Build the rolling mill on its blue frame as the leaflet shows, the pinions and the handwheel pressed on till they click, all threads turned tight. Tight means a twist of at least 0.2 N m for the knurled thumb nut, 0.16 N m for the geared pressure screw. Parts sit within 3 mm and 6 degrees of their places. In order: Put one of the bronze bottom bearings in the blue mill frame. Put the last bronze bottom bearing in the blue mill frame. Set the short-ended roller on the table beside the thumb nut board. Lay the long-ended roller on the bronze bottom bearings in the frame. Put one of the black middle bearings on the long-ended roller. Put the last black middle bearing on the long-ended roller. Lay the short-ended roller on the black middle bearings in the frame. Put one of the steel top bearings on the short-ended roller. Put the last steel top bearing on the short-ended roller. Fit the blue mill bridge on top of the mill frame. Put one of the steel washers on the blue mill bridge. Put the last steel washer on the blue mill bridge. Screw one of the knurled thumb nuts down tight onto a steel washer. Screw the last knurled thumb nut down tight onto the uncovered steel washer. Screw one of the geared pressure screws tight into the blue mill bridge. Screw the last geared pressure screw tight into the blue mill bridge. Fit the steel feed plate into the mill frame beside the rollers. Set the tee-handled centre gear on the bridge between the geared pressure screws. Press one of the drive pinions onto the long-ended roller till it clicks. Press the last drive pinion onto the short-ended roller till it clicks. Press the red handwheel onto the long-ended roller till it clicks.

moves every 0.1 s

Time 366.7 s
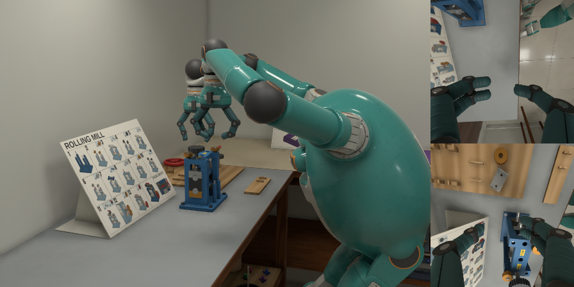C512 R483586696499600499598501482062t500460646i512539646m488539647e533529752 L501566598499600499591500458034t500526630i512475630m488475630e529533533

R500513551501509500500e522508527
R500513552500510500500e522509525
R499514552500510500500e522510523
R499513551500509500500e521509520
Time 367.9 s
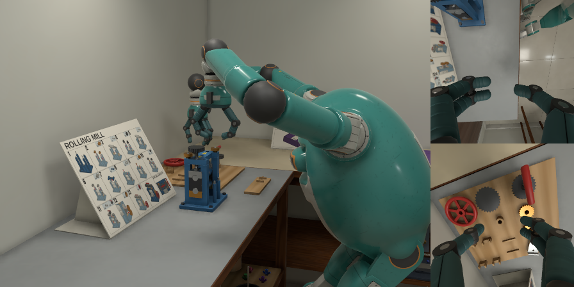C512 R481604764499600500582501442062t500460646i512539646m488539647e555540774 L501566598499600499591500458034t500526630i512475630m488475630e529533533

R500509532500506501500
R500505521501504501500
R500502510
hold
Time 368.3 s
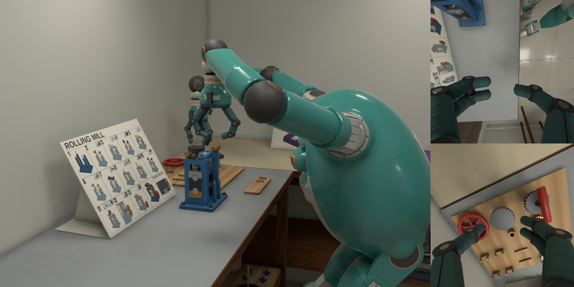C512 R481606774498600500578501437062t500460646i512539646m488539647e556542775 L501566598499600499591500458034t500526630i512475630m488475630e529533533

R499500500500500500500
hold
R500500499
R500502499e500497499
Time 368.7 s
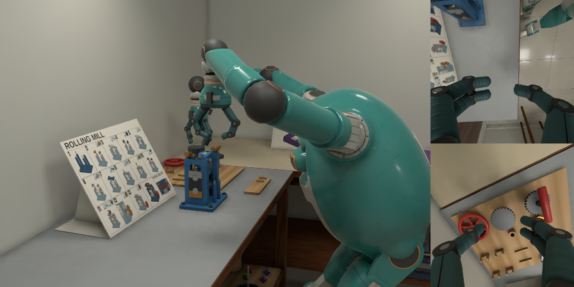C512 R481607774499600500578501437062t500460646i512539646m488539647e556542775 L501566598499600499591500458034t500526630i512475630m488475630e529533533

R500509500
R500517500
R500520500
R500518500
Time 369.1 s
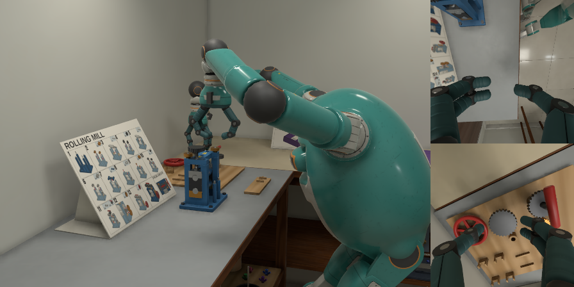C512 R481613774499600500578501437062t500460646i512539646m488539647e555543775 L501566598499600499591500458034t500526630i512475630m488475630e529533533

R500510500
hold
R500500500
Rt500508500i500492500m500492500
Rt500512500i500488500m500488500
